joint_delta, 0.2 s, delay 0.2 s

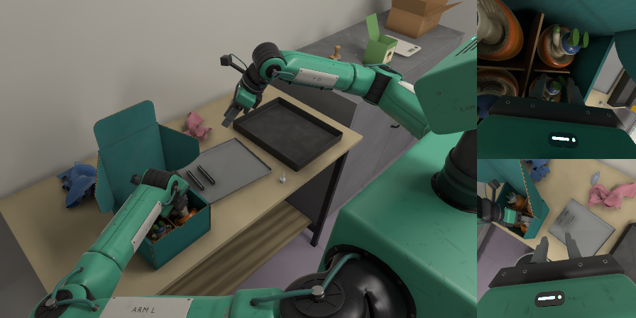R joints 77 36 -66 104 -107 81 24, 640 -86 309, 34 33 -88, 65 -76 -3, 35. L joints 65 39 -83 96 -111 56 72, 634 107 82, 25 -38 -89, 18 -88 43, 41. Torso joints 694. Base. Camera 31 467 906, 52 -52 -68, -68 -74 4

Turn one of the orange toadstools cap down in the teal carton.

L496516502535466493533499 B500500500
